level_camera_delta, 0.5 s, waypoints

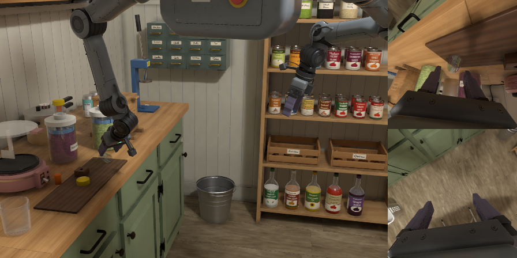R 351 415 1473, -26 96 12, 49 2 87, 94. L -335 590 1527, -44 71 55, -78 0 -63, 54. Base. Camera 657, 0 31 95, 100 1 0

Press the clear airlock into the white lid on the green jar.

R500500500 L481538519 B500500500
